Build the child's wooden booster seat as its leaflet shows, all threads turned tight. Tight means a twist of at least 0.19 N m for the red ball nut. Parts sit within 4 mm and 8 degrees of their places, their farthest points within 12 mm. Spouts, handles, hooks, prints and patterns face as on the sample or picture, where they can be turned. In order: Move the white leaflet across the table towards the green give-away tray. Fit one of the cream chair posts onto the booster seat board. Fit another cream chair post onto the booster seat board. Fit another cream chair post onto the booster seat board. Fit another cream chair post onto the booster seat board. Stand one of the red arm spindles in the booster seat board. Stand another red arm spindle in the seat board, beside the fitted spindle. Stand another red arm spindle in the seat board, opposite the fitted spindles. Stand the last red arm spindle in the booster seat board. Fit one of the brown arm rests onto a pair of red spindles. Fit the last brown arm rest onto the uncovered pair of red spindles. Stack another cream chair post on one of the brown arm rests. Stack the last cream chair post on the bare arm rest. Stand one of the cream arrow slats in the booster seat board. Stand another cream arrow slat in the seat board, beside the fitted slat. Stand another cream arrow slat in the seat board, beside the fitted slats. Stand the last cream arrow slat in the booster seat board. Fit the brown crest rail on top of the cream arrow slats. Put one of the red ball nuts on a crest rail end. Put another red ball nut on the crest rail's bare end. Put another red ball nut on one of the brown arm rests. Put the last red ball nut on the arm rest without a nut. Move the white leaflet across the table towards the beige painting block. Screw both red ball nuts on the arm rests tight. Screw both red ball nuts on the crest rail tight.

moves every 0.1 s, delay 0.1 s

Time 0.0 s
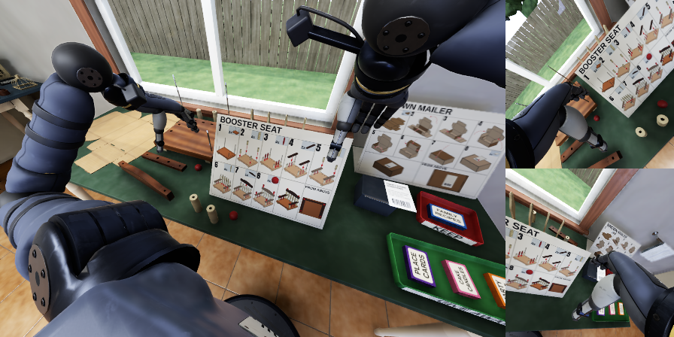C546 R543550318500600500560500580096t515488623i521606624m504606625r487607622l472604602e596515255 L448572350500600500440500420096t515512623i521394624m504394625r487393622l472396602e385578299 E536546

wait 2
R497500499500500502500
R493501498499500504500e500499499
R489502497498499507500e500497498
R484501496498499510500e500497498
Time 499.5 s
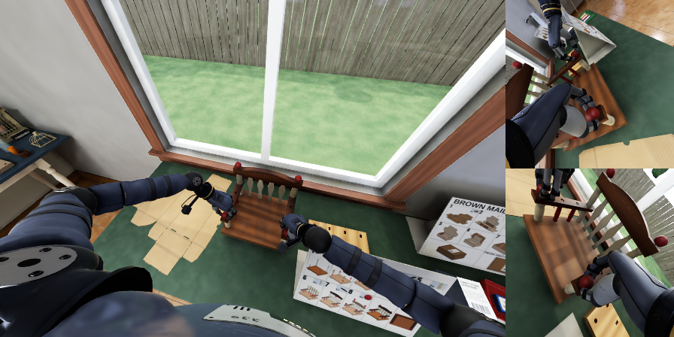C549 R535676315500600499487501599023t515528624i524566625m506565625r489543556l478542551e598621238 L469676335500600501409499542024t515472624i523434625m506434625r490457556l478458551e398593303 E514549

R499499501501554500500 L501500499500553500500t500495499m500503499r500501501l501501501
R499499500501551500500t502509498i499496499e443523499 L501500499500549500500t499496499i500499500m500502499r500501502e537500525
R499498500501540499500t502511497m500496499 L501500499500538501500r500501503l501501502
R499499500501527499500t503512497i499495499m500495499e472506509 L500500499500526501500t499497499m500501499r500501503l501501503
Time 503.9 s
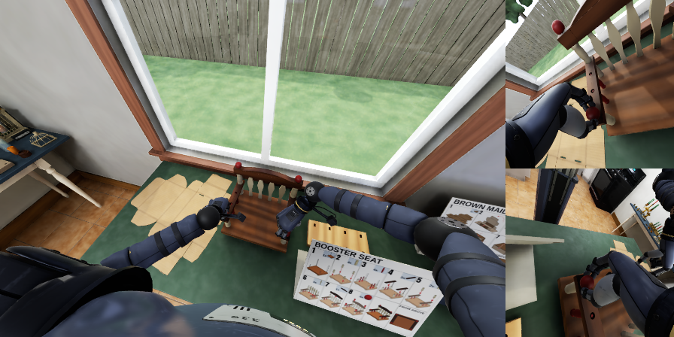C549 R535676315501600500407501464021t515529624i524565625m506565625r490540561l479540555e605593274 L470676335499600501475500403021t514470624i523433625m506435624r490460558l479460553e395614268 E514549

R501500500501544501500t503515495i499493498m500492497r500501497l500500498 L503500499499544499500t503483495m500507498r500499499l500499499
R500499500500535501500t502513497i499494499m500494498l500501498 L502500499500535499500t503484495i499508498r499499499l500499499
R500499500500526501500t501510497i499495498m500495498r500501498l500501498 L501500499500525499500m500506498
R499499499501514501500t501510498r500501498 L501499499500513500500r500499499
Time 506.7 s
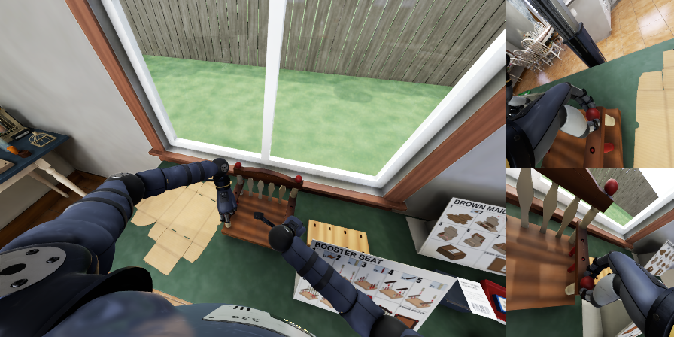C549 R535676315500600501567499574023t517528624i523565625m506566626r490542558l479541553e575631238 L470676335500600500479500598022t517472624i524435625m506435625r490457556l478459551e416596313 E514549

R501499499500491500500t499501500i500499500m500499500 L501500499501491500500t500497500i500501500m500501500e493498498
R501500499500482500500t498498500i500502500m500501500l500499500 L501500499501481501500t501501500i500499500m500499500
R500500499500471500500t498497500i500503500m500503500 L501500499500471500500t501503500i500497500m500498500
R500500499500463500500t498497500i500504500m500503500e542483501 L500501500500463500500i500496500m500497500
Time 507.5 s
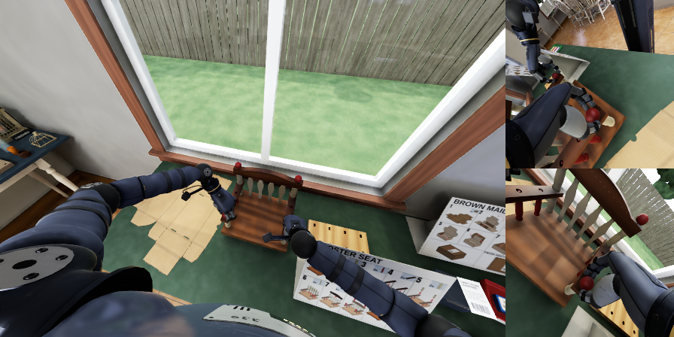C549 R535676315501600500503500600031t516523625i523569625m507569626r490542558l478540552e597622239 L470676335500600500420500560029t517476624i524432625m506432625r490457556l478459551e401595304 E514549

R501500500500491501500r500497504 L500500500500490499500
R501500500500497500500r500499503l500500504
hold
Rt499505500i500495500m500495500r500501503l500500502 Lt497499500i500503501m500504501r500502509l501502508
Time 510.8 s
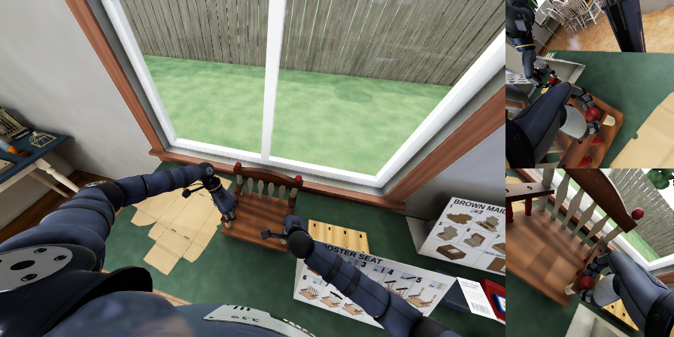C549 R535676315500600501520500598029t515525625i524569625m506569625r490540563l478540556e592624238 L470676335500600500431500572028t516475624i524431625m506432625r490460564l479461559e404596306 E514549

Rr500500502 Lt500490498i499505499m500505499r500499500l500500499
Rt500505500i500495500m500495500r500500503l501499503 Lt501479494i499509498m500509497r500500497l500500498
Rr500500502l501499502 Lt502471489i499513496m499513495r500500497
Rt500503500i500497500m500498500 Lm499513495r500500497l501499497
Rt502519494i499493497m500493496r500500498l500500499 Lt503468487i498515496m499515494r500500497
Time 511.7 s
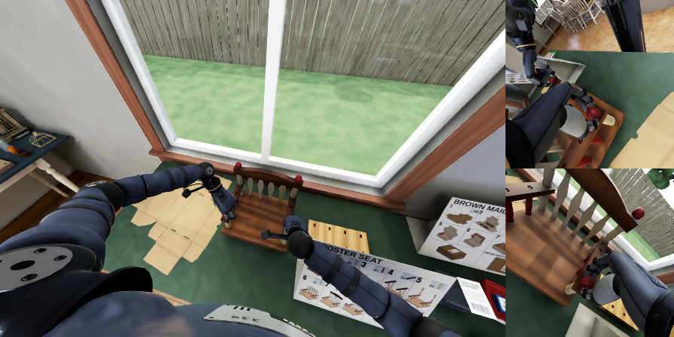C549 R535677315500600500520500598021t515529624i524565625m506566625r490540563l479539557e592625237 L470676335500600501431500572021t516471624i524435625m506435624r490460560l479460554e404596307 E514549

R501499501500512500500t503530488l500500498 L501500499500513500500t502466485i498516495m500515494l500499498
R501498501500515500500t504528489i498486496m500486495r500500497l500500498 L500500499500515500500t501467486m500514494r500499498l500499498
R501499501500516500500t505526490i498488496m500487495l500500498e485506502 L500500499500515501500t499469487i499515495r500499499
R501499500501515499500t506524492i498489497m500488496r500501497l500501498 L500500499500515501500t498471488m500512495l500499499
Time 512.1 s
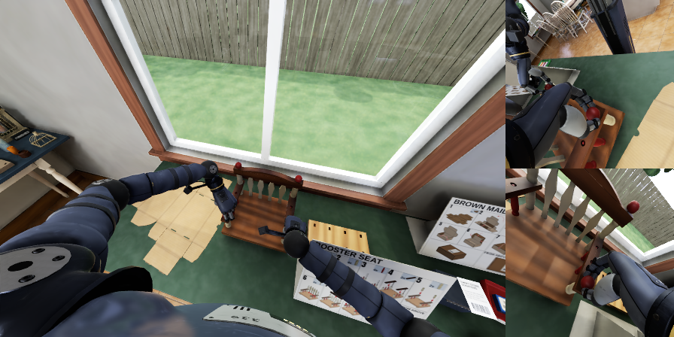C549 R535677315500600500534500594021t513529624i524564625m505566625r490540560l479540555e588627237 L470676335501600501443500582021t519471624i523434625m506435624r490459557l478459552e407596308 E514549

R501499500501513499500t507522493i497491497m500489496l500501498 L500500499500513500500t497472488i498514495m500511495r499499499
R501499500500508500500t507520494i498492498m500490496r500501498l500501498 L500500499500508500500t496473490i498513496r499499499
Rt507518495i498493498m500491497
Rt507517495r499501499l500501499 Lt495472488m501512495
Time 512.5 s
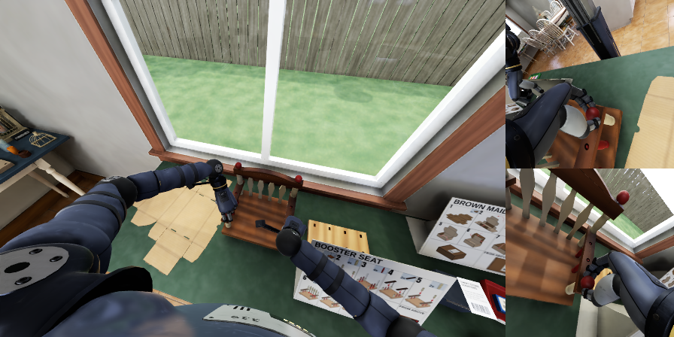C549 R535677315500600501550500586021t512529624i524564625m506566625r490541558l478541552e582629237 L470676335500600500458500591021t520471624i524435625m505435624r490458556l478458551e411596311 E514549

Lr500499500
R500499500500498500500t505511497i499495499m500494498 Lt496481493i498509497m501508497
R500499500500491500500t501503500i500499500m500499500r501500500 Lt499496499i499502499m500502499r500500499
R500499500500484500500t500499500i500501500m500501500l500499500 Lt500501500i500499500m499499500r500501500
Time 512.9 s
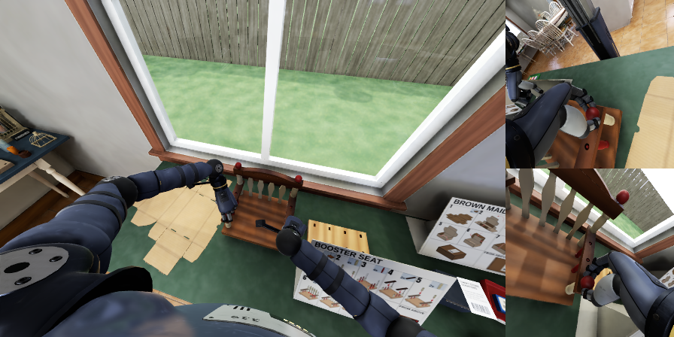C549 R535677315500600500548500588022t513528624i525564625m506566625r490542557l478542551e584628237 L470676335500600500458500591021t520471624i524435625m505435624r490457556l478458551e411596311 E514549

R500499500500482500500t499498500i500503500m500503500 Lt500502500i500498500m499498500
R501499500500484500500t499498500
R501500500500491500500m500502500
Rm500499500
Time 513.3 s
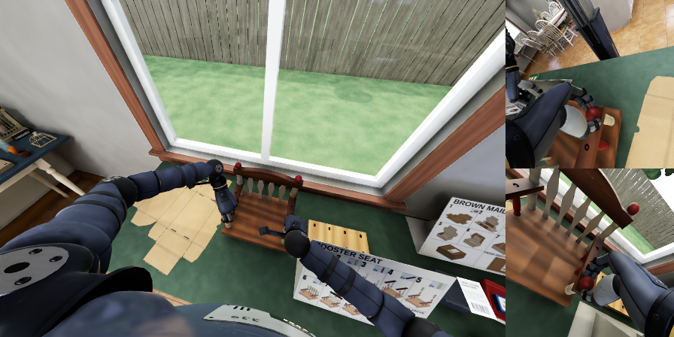C549 R535676315500600500527500596027t513525625i525567625m506569625r491542557l478541551e590626237 L470676335500600500459500591025t520473624i524433625m504433624r490458556l478458551e411596311 E514549

Rm500499500 Lt497501500i500499500m501499500r500500502l500501502
Rt502506500i499496500m500495500r499499509l501498508 Lt496494499i499502500m502502500r500502509l501503508
Rt503509498i499497499m500497499 Lt498481495i498508498m501508498r500501507l501502506
Rt504522493i498490497m500491496r499500505l501499505 Lt501468487i498516495m500515494r500500502l501501502
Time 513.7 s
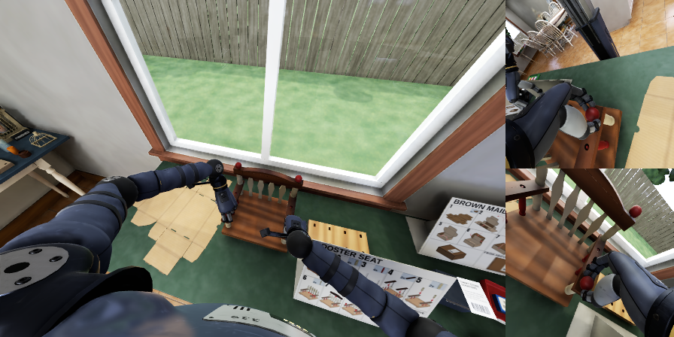C549 R536676315500600500524500597025t513526625i524566626m506567626r490540561l479539555e591625237 L470676335500600501459499591025t517472624i524433625m506433625r490460561l478460556e411596311 E514549

Rt505535486i497485495m499485493r500501498l500501498 Lt503465485i498517495m499517493r500500497l501499498
Rt505537483i497482494m499483492r500500497l501500497 Lt502469487i498516495m500516493r500500497
Rt505538482i497481493m499482492r500500497l501501498 Lt502473490i498514496m500514495r500500497l500499498
R500499501500502500500t505537483r500500497l501501498 Lt501478492i498511497m500511496r500499497l500500498
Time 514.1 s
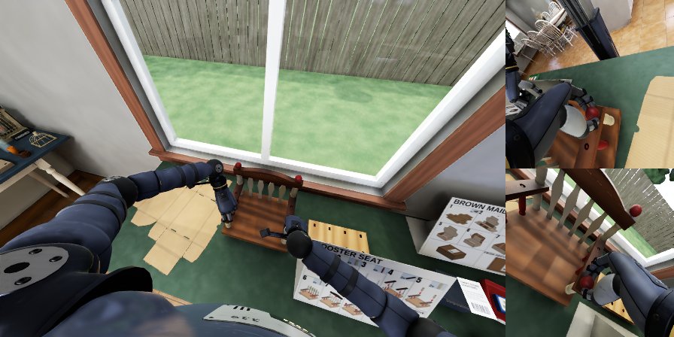C549 R535677315500600500525500597021t513529624i523565625m505566625r490541562l479539556e591625237 L470676335500600500459500591021t517470623i524435625m506434624r490459560l479460555e411596311 E514549

R500499501500507500500t505535485i498482494m501483493l500500498 Lt500484495i499507498m500507497l500500498
R500499501500512500500t505533486i498483494m501485493r500501497l500500498e489505502 Lt500489497i499505499m500505498r500499497l500499498
R500499501500515500500t505529488i498486495m501486494r500501497l500500498 Lt500493498i500503499m501503499l500499498
R500499501501515500500t505525491i498489497m499489496l500501498 Lt500496499i500502499m500502499r500499498
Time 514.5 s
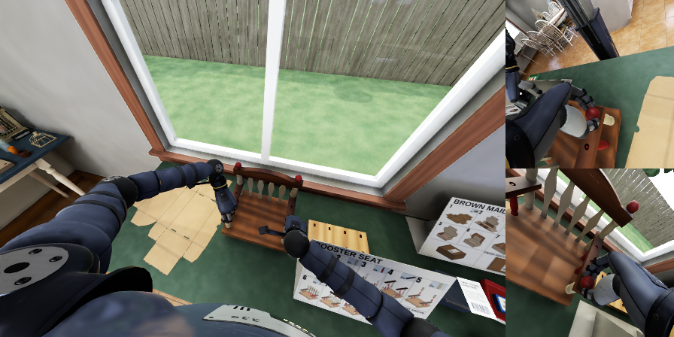C549 R535676315500600500537500593020t511530624i524564625m506566625r490541559l479540553e586627238 L470676335500600501459499591022t517471624i524434625m506433625r490458557l478459552e411596311 E514549

R500499500501515500500t506522493i498491497m499490496r500501498 Lr500499500
R501499500500513500500t508519495i498492498m499491497l500501499 Lt500493499m500504499
R501499500500508500500t509517496i498493498l500501499 Lt501487497i499506499m500507498l500500501
Rt509516496r499501499 Lt501481494i498509498m500510497
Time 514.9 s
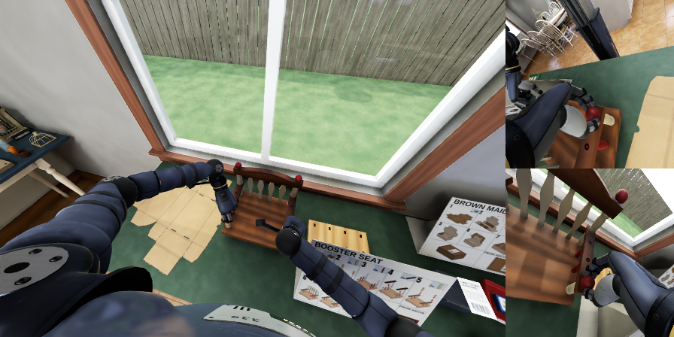C549 R535676315500600500554500584021t509530624i525564625m506567625r490542557l478541552e581630237 L470676335500600501459500591023t517471624i524433625m506433625r490458557l478459551e411596311 E514549

Rt510515496m500491497 Lt501483495m500509497l501500500
Ri498494498m500492497 Lt501484495l500500499
Rt506510498i498496499m500495498 Lt501490497i499505499m500506498
Rt501502500i500499500m500499500 Lt500498500i500501500m500501500l499500500
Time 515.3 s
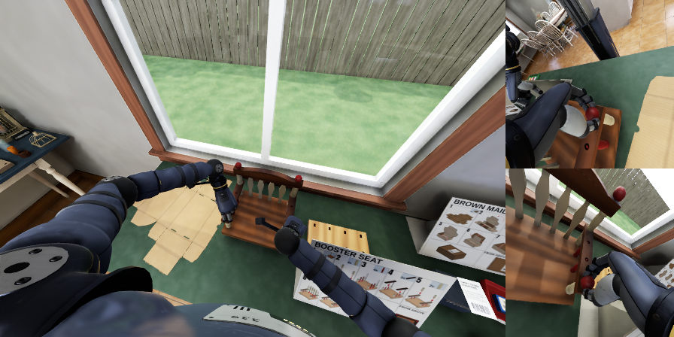C549 R535676315500600501555500583021t510529624i525564625m506567625r490543556l478542551e580630237 L470676335500600501459499591022t517471624i523434625m506433625r490457557l478459552e411596311 E514549

Rt499499500i500501500m500501500 Lt500501500i500499500m500499500l500500501
Rt499498500i500502500m500502500 Lt500502500i500498500m500497500
Rt499497500i500503500m500504500 Lt500503500i500496500m500496500
Rt500494500i500505500m500505500r500499501l500500501 Lt500503500
Rt503494500i500505500r500500503l501498503 Lt500503500r500500501
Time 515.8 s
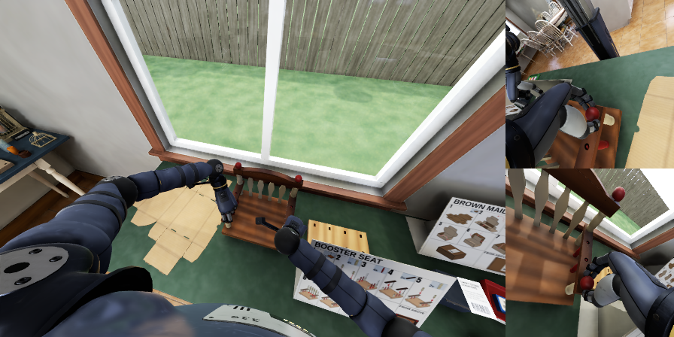C549 R535676315500600501555499583028t509526624i525567625m506570625r490543556l478542551e580630237 L470676335500600501459499591029t517474624i524431625m506430625r490457557l478459552e411596311 E514549

Rt504496500i499504500m500501500r500499504l501498505 Lt499503500i500499500r500500503l501502503
Rt504499500r501497505l500499503 Li500499500r500500504l501501503
Rt503500500r500498506l500500502 Lt498502500r500500504l501502504
Rl500500502 Lm501499500r500502505l501502503
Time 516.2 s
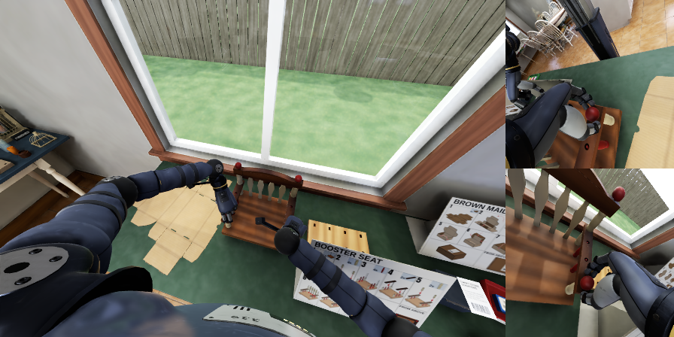C549 R535676315500600501555500583036t514521624i524572626m506572625r490540562l478540555e580630237 L470676335500600501459499591034t516477624i524429625m506429625r490458561l478460555e411596311 E514549

Rr500501503 Ll501501503
Rr500500502l500500502 Lr500502503l500500502
Lr500500502
Rl500500502 Lr500500502l500500501
R500500500500497500500t501502500i500499500m500499500l501499502 Lt500499500l500500501
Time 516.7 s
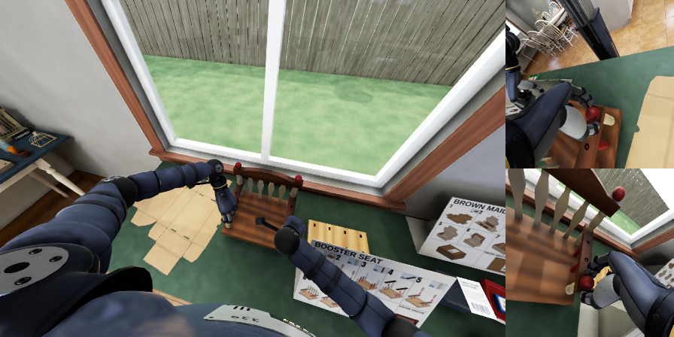C549 R535676315500600501555500583036t514521624i524572626m506572625r490540566l478540558e580630237 L470676335500600501459500591035t515478624i524428625m507428625r490460565l479461558e411596311 E514549

R500500500500488500500t501509499i499495499m500496499r500500499l501499501 Lt501491499i499504500m499504499r500500499
R501500500500481499500t500504500i500496500m500496500r500500501 Lt500497500i500504500m500504500r499500500
R501500500500478500500t501511498i499494499m500494498r500500499e526489503 L501500499t500491498i500505499m500505499r500500499
R501499500500481500500t502519494i499490498m500490497r500500497l500500498 Lt501479493i499511497m500511496r500500497l501499498
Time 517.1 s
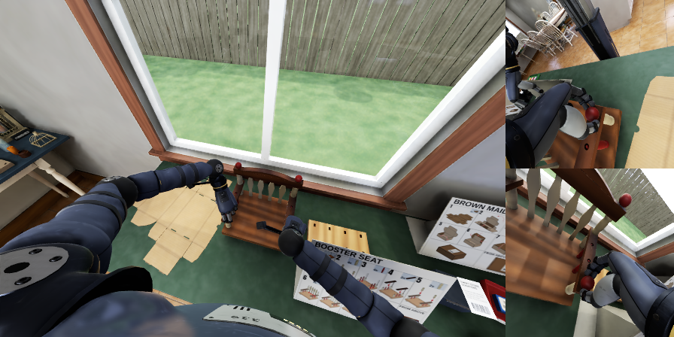C549 R535676315501600501537499593027t515526624i523568625m506569625r490540566l479539559e588626237 L470676335500600501459500591027t516473624i523432625m506431625r490460565l478461559e411596311 E514549

R501499500500489500500t501517495i499492498m500492497l501500497 Lm499510497
Rt499513496m500493498r500500497 Lt501482495i499508498m499508498r500500497l501499497
Rt498509498i500496499m500496499r500500497l501501497 Lt501484496i499507499r500500497l501500498
Rt499515496i499493498m500493498 Lt502479494i499509498m500509497l500500498
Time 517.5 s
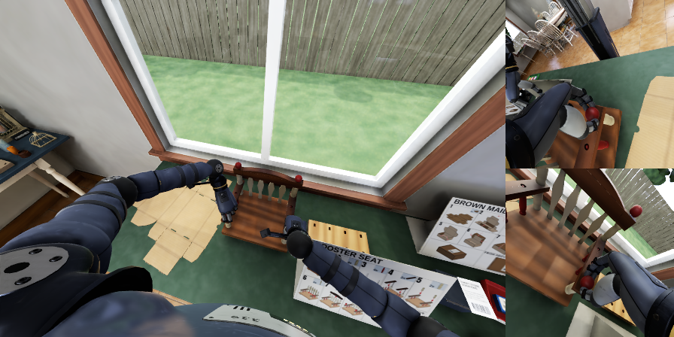C549 R536676315500600500524500597023t517528624i523566625m506567625r490540562l479539556e592625238 L470676335500600501459499591022t515471623i523434624m506434624r490460562l479460556e411596311 E514549

Rt500528489i499487496m500486495r500500497l500500498 Lt502478493r500500497l500500498
Rt502539482i498481494m499481492r500501497l500500498 Lt502481494i499508498m500508497l500500498
Rl500500498 Lt501485495i499506498m500506498r500499497l500499498
R500499501500502500500t502540481i497481493m499481491r500501498l500501498 Lt501488497i499504499m500504499l500499498
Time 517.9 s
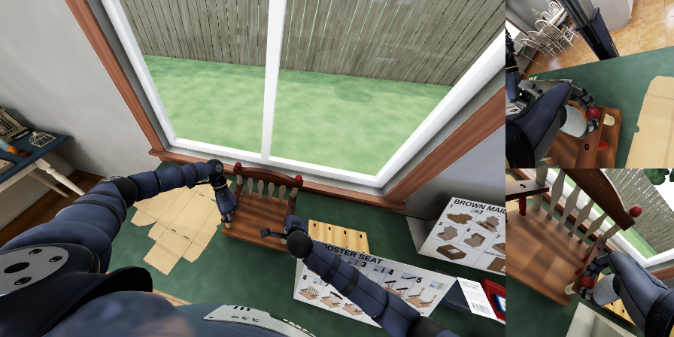C549 R536676315500600500524499597021t517529624i524564625m506565625r490540559l479540553e592625238 L470676335500600501459499591022t515471624i524434625m506434624r490460559l479460554e411596311 E514549

R500499501500508500500t502538482m500482492r500501498 Lt501491498i499503499m500503499r500499498l500499498
R500499500500513500500t501535484i497484494m501484493l500501499 Ll500499498
R500500500500514500500t502532487i498485495m501485494r500501499l500501499 Lt501491498r499499499
R501500500500514500500t502528489i498487496m500486495r499501499 Lr499499499
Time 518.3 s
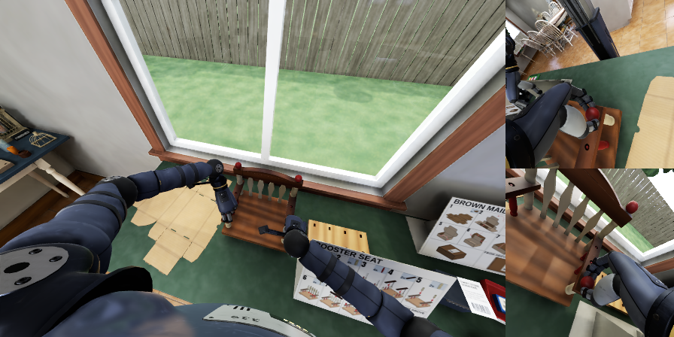C549 R535676315500600500534500594021t515529624i524564625m506566625r490541557l478541552e588627237 L470676335500600501459499591023t515472624i523434625m506433625r490459557l478459552e411596311 E514549

R501499500500515500500t503526491i498490497m499487495l500501499
R501500500500514500500t504523492i498491497m499488495r500501499 Lt501488497i500506499m500506499r500499499
Rt506520494i498493498m500490496
Rt508517495i498495498
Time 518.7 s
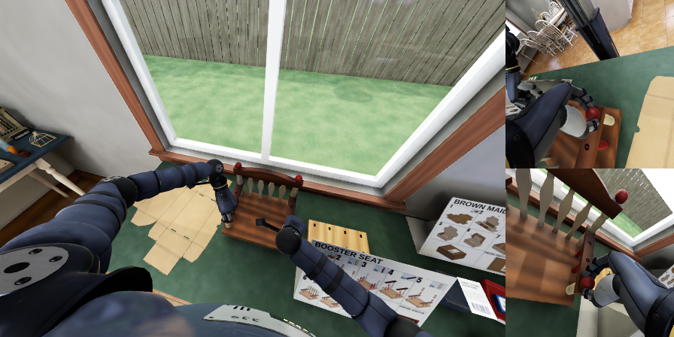C549 R535676315500600500555500584021t510529624i524563625m506567625r490542556l478542551e581630237 L470676335500600500459500591023t515471624i524434625m506433625r490458556l478458551e411596311 E514549

Rt509518495i498494498 Lt501490497i499505499m500505498
Rt509520494i498493498m499489496 Lt500492498i499503499m500504498
R501499499500502500500t509526491i498490497m499486495 Lt500495499i499502499m500502499
R501499499500508500500t509527490i498489496m499486494 Lr500500501l500500501
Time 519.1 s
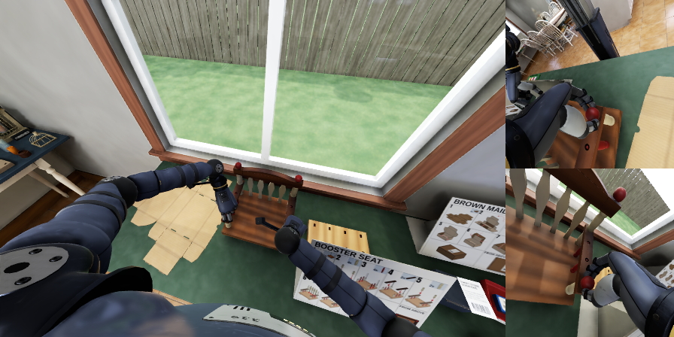C549 R535676315500600500554500584022t512529624i524564625m507567625r490543556l478542551e580630237 L470676335500600500459500591023t515472624i524434625m506434625r490457556l478458551e411596311 E514549

R501500500500512500500i498488496e488502504 Lt500493498i499503499m500503499
R501499500500513500500 Lt501489497i499505499m500505498
R501499500500512500500 Lt501487497i499506499m500506498
Lt501485496i499507499m500507498r500500499l501500499
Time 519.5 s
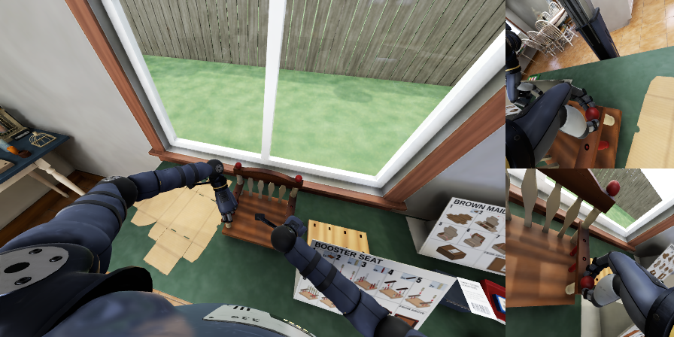C549 R536676315500600500566500575021t512529624i524564625m507566625r490543556l478542551e577631238 L470676335500600501459500591023t515472624i523434625m506433625r490457557l478458552e411596311 E514549

R500499500500503499500t510526490 Li499507498
Lt501487496
Lt501489497i499505498m500505498r500499499
Rt511525491 Lt501491498i500504499m500504499
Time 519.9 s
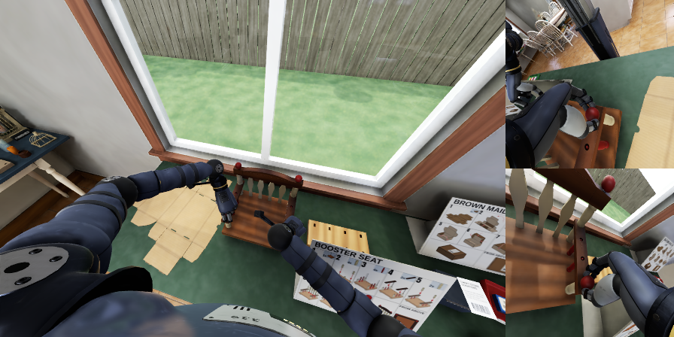C549 R535676315500600500570499571021t512529624i524564625m507566625r490543556l478542551e574631238 L470676335500600500459500591022t515471624i523434625m506433625r490457556l478458551e411596311 E514549

hold
L501500500t501489497i499505499m500505498
hold
Rt512524492i497489497m499487495 Lt501490498m500505499
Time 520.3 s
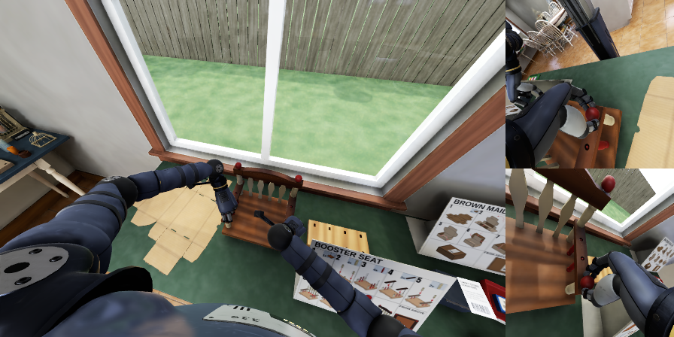C549 R535676315500600500570499571021t513529624i524564625m507566625r490543556l478542551e574631238 L470676335500600501459499591023t515472624i524434625m506433625r490457556l478458551e411596311 E514549

hold
hold
Rt510521493i498490497m499489496 Lt500491498i500504499m500504499
Rt504510498i499496499m500495498 Lt500496499i500502500m500502499
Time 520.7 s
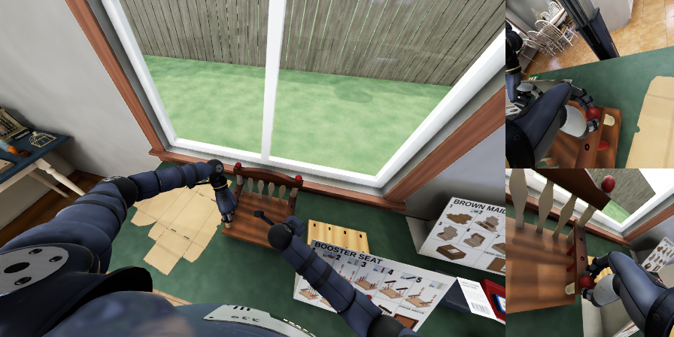C549 R536676315500600500570499571022t514529624i524565625m506566625r490543556l478542551e574631239 L470676335500600501459499591023t515472624i524434625m506433625r490457556l478458551e411596311 E514549

Rt499500500i500501500m501500500 Lt500501500i500499500m500499500
Rt500498500i500502500m501502500 L501501500t500502500i500498500m500498500
Rt500498500i500503500m500503500 Lt500503500i500497500m500497500
Rt500497500i500504500m500504500 Lt500504500i500496500m500496500
Rt501494500i500505500m500505500r500498502l500499501 Lt500503500
Rt501495500m500502500r500498506l501498505 Lt500503500r500502504l500501503
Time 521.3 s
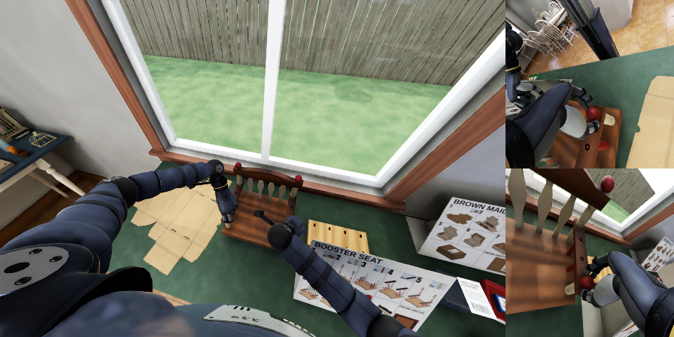C549 R535676315501600500571499571030t513525624i524569625m506571626r490543556l478542551e574631239 L470676335500600501459499591031t515476624i524430625m506429625r490457556l478458551e411596311 E514549

Rt501497500r500499505l500498504
Rt501500500r500499504l501498504 Lr500502507l501502506
Rr500500502l500499504 Lr500500504l500501504
Rr500500502 Lr500500504l500500502
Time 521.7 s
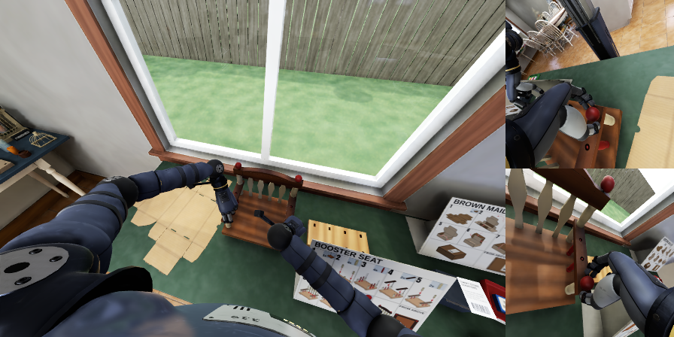C549 R535676315501600500571499571036t514521624i524572625m506572626r490540561l478539556e574631239 L470676335500600501459500591034t515478624i524429625m506428625r490459561l479460555e411596311 E514549

Ri499500500r500500502 Li500499500l500500502
Rr500500502l501500502 Lr500500502
Rr500500502 Lr500500502
Rr500500502 L500499500l500500502
R501493499 L500492500r500501501
